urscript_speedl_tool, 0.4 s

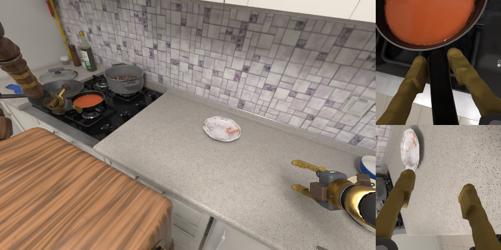R 370 428 300, -10 61 78, 8 79 -61, 60. L -533 538 717, 5 74 68, 100 -2 -6, 26. Camera 624, 5 64 77, 100 -7 0

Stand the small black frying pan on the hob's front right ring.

speedl(in_tool([0.000, 0.000, 0.000, 0.00, 0.00, 0.00]), a=5) # right
rq_move(102) # right
speedl(in_tool([0.000, -0.009, 0.003, 0.02, 0.03, -0.01]), a=5) # left
rq_move(254) # left
